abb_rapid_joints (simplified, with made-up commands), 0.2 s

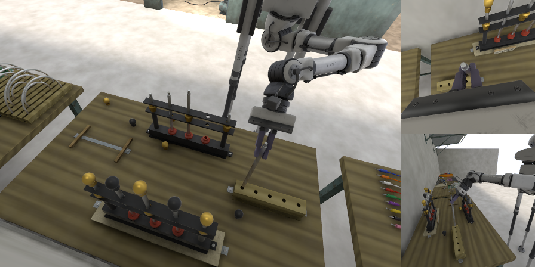R joints -57 106 84 106 111 65 -59, 873 17 1105, 71 1 -71, 2 -100 0, 12. Torso joints 664. Base. Camera 1213 -74 1556, -61 -15 -78, -31 95 5
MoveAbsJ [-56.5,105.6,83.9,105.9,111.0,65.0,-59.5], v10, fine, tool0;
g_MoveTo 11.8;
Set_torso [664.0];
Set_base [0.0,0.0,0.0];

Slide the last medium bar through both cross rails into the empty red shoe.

MoveAbsJ [-57.6,106.6,82.4,107.4,109.8,66.0,-59.8], v30, fine, tool0;
g_MoveTo 0.0;
Set_base [0.0,-0.1,0.0];
